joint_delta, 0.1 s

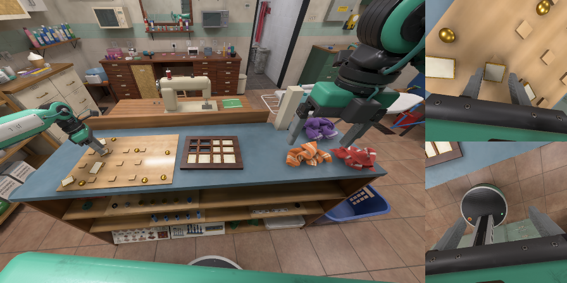R joints 120 54 -83 126 -56 104 -103, 384 -217 315, 0 0 -100, 0 -100 0, 110. L joints 98 76 -108 82 -71 78 -47, 563 561 46, 3 -27 -96, -76 -63 15, 45. Torso joints 596. Base. Camera 136 7 532, 72 5 -69, 6 -100 0

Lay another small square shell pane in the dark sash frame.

L487498498497501487496500 B500500500
